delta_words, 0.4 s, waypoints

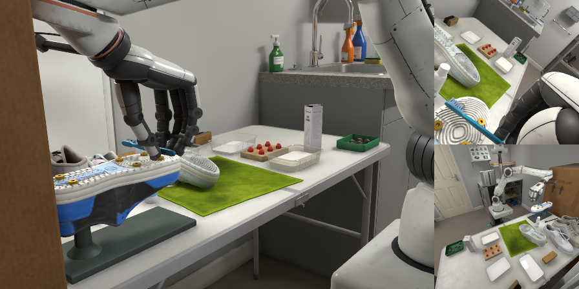R -106 182 724, 9 99 13, 60 -16 79, 2, tips 22 53 177, 30 76 178, 6 76 177, -18 73 173, -39 74 155. Base. Camera 1072, -1 24 97, 100 3 0

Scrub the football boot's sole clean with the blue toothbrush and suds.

R down 22 tipleft 1 close 2t500508498i500495498m500500500r500498499l500501500 B500500500
